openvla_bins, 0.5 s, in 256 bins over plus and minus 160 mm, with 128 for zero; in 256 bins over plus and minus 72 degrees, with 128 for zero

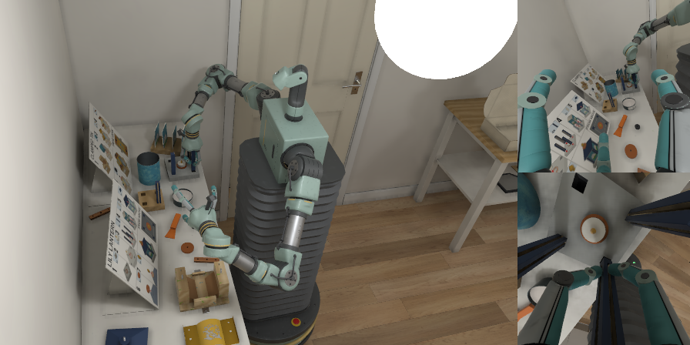R -309 -51 2185, -9 75 65, 96 -11 26, 13, tips 0 -11 145, 14 8 146, -14 8 147. L -229 89 1596, -43 -56 71, 89 -39 23, 142, tips 0 82 147, 71 -41 147, -71 -41 147. Base. Camera 1491, 9 -76 -65

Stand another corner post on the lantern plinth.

129 132 129 128 127 128 0 128 128 128 128 128 128 128 128 128 128 128 128 128 128 128 255 128 128 128 128 128 128 128 128 128 128 128 128
